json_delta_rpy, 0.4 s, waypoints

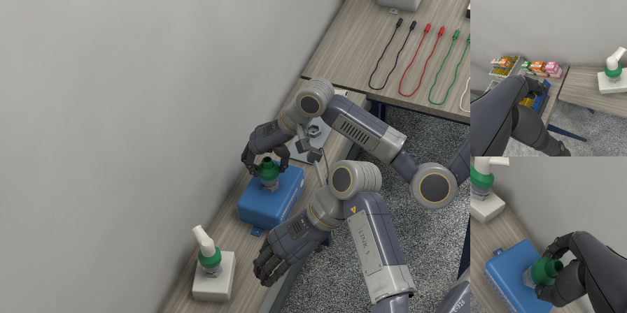R 629 -37 132, -1 1 -100, 96 28 0, 42, tips 14 19 124, 24 76 125, 6 76 125, -10 40 61, -21 40 55. L 481 271 275, 7 -4 -100, -77 -63 -3, 96, tips 15 12 123, 21 -106 124, 4 -106 125, -13 -107 122, -28 -104 102. Base. Camera 185 1020 1497, 29 -59 -75, -94 -33 -11

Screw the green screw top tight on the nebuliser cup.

{"right": {"position": {"x": 0.5, "y": 1.0, "z": -0.5}, "rotation": {"roll": -0.7, "pitch": 0.0, "yaw": -49.8}, "grip": 0.28, "thumb": {"thumb_x": 2.0, "thumb_y": 14.5, "thumb_z": -2.7}, "index": {"index_x": -1.2, "index_y": -8.6, "index_z": -1.6}, "middle": {"middle_x": 0.0, "middle_y": -7.7, "middle_z": -1.8}, "ring": {"ring_x": 0.0, "ring_y": 0.5, "ring_z": -2.7}, "little": {"little_x": -0.1, "little_y": 0.9, "little_z": -2.3}}, "left": {"position": {"x": 0.0, "y": -0.4, "z": 0.0}, "rotation": {"roll": 0.0, "pitch": -0.1, "yaw": 0.0}}, "base": {"forward": -0.1, "left": 0.0, "turn_left": 0.0}}
